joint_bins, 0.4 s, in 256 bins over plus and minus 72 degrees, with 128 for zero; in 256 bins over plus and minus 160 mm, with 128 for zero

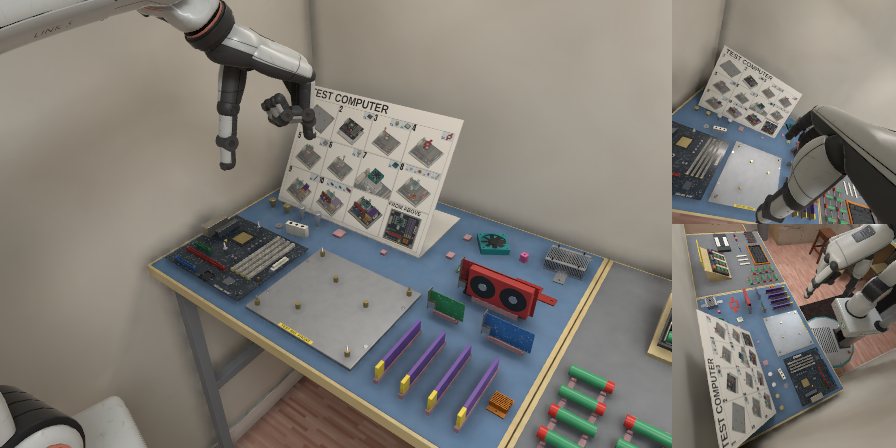R joints -25 -15 102 -35 70 8, 512 173 347, 0 0 -100, 100 2 0, 90, tips 22 -11 176, 22 137 178, 9 62 105, -15 57 94, -30 55 85. Torso joints 406. Base. Camera 165 -453 667, 49 67 -56, 79 -61 -4

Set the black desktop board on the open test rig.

123 132 136 149 105 111 111 128 142 128 128 115 128 128 128 128 128 128 128 128 128 128 128 128 128 128
